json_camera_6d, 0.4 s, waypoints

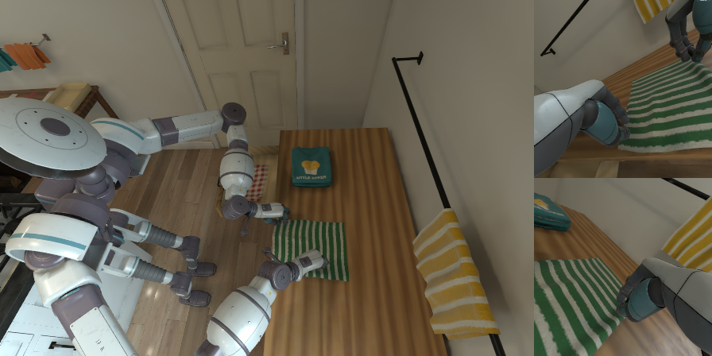R 185 343 1011, 32 48 82, 87 -50 -4, 1, tips 21 47 153, 30 69 154, 6 69 154. L 62 194 1157, 35 49 80, -90 41 14, 6, tips 21 -45 153, 30 -71 155, 6 -71 154. Base. Camera 1886, -12 -58 -81
{"right": {"position": [0.185, 0.343, 1.011], "rotation": [-0.385, -0.725, 0.571, 0.867, -0.496, -0.045], "gripper": 0.001, "thumb": [0.021, 0.047, 0.153], "index": [0.030, 0.069, 0.154], "middle": [0.006, 0.069, 0.154]}, "left": {"position": [0.062, 0.194, 1.157], "rotation": [0.262, 0.765, -0.588, -0.901, 0.412, 0.136], "gripper": 0.006, "thumb": [0.021, -0.045, 0.153], "index": [0.030, -0.071, 0.155], "middle": [0.006, -0.071, 0.154]}, "base": [0.000, 0.000, 0.000]}

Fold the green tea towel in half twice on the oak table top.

{"right": {"position": [0.115, 0.344, 1.026], "rotation": [-0.238, -0.773, 0.589, 0.874, -0.435, -0.217], "gripper": 0.010, "thumb": [0.021, 0.042, 0.153], "index": [0.030, 0.074, 0.154], "middle": [0.006, 0.074, 0.154]}, "left": {"position": [0.052, 0.192, 1.164], "rotation": [0.067, 0.802, -0.594, -0.891, 0.316, 0.326], "gripper": 0.015, "thumb": [0.021, -0.039, 0.153], "index": [0.030, -0.077, 0.154], "middle": [0.006, -0.077, 0.154]}, "base": [0.000, 0.000, 0.000]}
